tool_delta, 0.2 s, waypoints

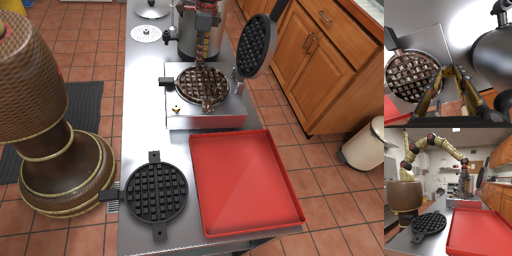R 72 519 705, 1 100 0, 17 0 99, 36. Camera 1445, 6 81 59, 100 -8 0

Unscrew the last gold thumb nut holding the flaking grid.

R500500500500501559485
